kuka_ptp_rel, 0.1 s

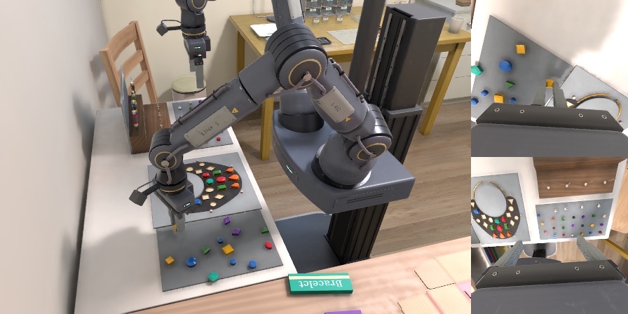R joints -12 12 6 99 -21 77 24, 408 -178 1034, 0 0 -100, 0 -100 0, 110. L joints -5 43 -8 85 -18 53 36, 536 220 839, 0 0 -100, 42 -91 0, 14. Torso joints 463. Camera 555 830 1497, -21 -77 -61, -97 26 0

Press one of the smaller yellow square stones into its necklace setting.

L: PTP_REL {A1 -1.54, A2 -1.15, A3 0.67, A4 2.96, A5 -0.92, A6 -0.94, A7 -0.65}
L: GRIP(0.2)
